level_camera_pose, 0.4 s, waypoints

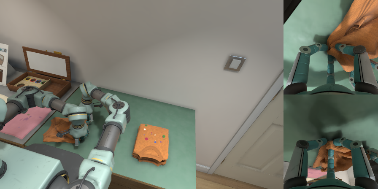R -278 803 681, -16 98 -11, -8 -12 -99, 20, tips 0 -20 143, 14 8 141, -16 9 142. L -277 803 545, -16 98 10, -89 -18 41, 20, tips 0 22 143, 15 -9 141, -13 -8 141. Base. Camera 819, 6 63 77, 100 -10 0
R431701420484598489492488401020t500500500i500500500m500500500 L431701386484598510411482541020t500500500i500500500m500500500 B500500500

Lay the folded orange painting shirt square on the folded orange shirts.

R430701420485598489492487401053t500485506i514508506m484509507 L431701386485598510411482541022t500499501i503498503m498499503
